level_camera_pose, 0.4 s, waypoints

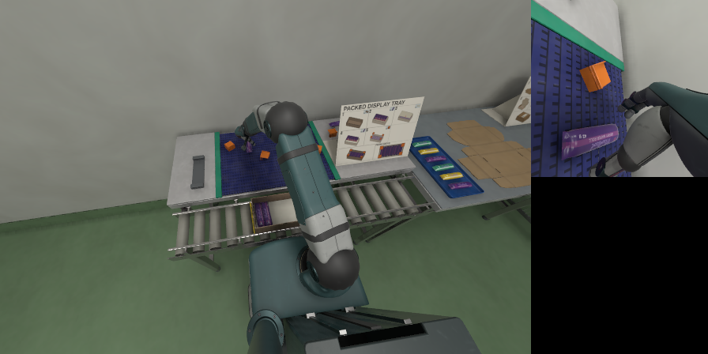R -103 693 715, 26 91 31, -78 1 63, 86, tips 15 -4 124, 21 97 125, 4 97 125. Base. Head -7 56. Camera 1610, 0 83 56, 100 0 0
R474673429526591531422501563086t500500500i500500500m500500500 B500500500 E500500

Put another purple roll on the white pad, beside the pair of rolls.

R474675429526591532422500563086t500499500m500500501
